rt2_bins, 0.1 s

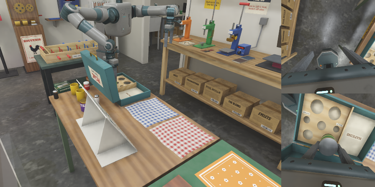R 334 -609 908, 0 0 -100, 94 -33 0, 75. L 595 -90 1092, 0 0 -100, 0 -100 0, 128. Base. Camera 1106 -1729 1526, -37 79 -48, 90 43 2

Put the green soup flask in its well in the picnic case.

0 128 128 124 128 128 128 126 128 128 128 128 128 128 0 128 128 128
